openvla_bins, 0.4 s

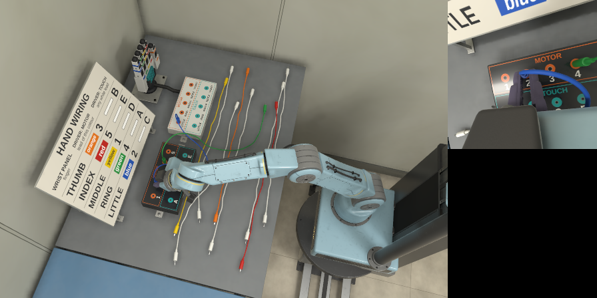R -217 113 1305, -64 17 75, 27 -86 43, 10. Base. Camera 1296, 1 -43 -90

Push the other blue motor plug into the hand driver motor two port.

127 132 138 128 128 128 0 128 128 128
